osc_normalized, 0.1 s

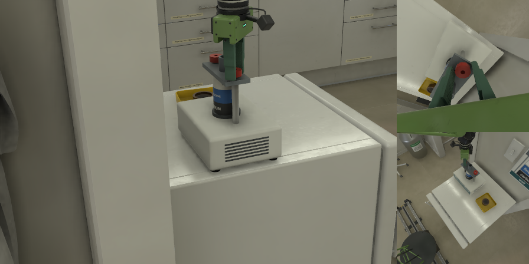R 1004 -39 191, 0 0 -100, 84 54 0, 37. Base. Camera 1713 962 627, -47 -78 -42, -84 54 -4

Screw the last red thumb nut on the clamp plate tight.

[0.000, 0.000, 0.000, 0.001, 0.001, 0.231, 0.29, 0.000, 0.000, 0.000]
